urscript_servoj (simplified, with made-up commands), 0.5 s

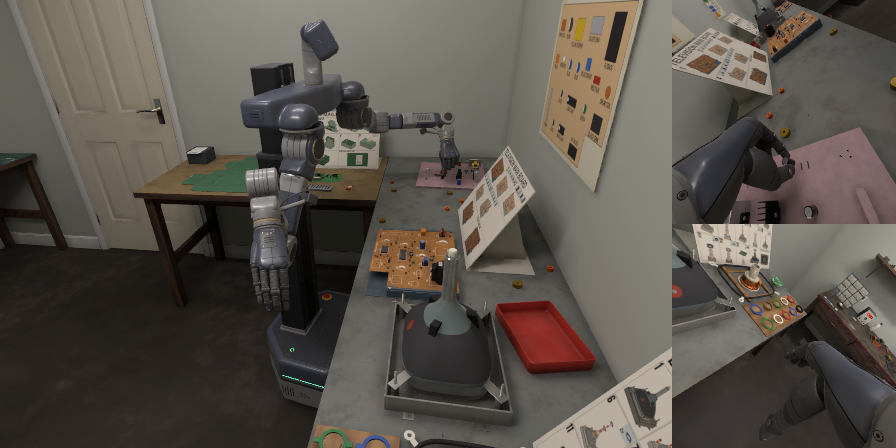R joints 96 37 -19 111 23 -109 -2, 201 -601 919, 0 0 -100, 50 -86 0, 96, tips 15 -12 123, 21 106 124, 4 106 125, -13 107 122, -28 104 102. L joints 83 72 -81 55 107 -93 -99, 392 515 805, 0 0 -100, -35 94 0, 1, tips 15 -35 124, 16 -58 125, 7 -44 64, -10 -42 57, -21 -41 52. Torso joints 497. Base. Camera 607 -1210 1443, -36 81 -46, 93 37 -6
right: servoj([1.6749, 0.6523, -0.3233, 1.9452, 0.4018, -1.8983, -0.0432])
right: rq_move(0)
right: set_thumb([0.015, -0.012, 0.123])
right: set_index([0.021, 0.106, 0.124])
right: set_middle([0.004, 0.106, 0.125])
right: set_ring([-0.013, 0.107, 0.122])
right: set_little([-0.028, 0.104, 0.102])
left: servoj([1.4502, 1.2564, -1.4065, 0.9523, 1.8590, -1.6186, -1.7256])
left: rq_move(252)
left: set_thumb([0.015, -0.035, 0.124])
left: set_index([0.016, -0.058, 0.125])
left: set_middle([0.007, -0.044, 0.064])
left: set_ring([-0.010, -0.042, 0.057])
left: set_little([-0.021, -0.041, 0.052])
set_torso([0.497])
set_base([0.000, 0.000, 0.0000])

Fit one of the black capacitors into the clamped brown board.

right: servoj([1.6747, 0.6547, -0.3225, 1.9450, 0.4029, -1.9002, -0.0427])
left: servoj([1.5509, 1.2279, -1.4313, 1.2494, 1.8479, -1.5614, -1.5281])
left: rq_move(255)
left: set_thumb([0.016, -0.048, 0.120])
left: set_index([0.018, -0.045, 0.121])
left: set_middle([0.007, -0.045, 0.063])
left: set_ring([-0.011, -0.042, 0.057])
left: set_little([-0.021, -0.042, 0.051])
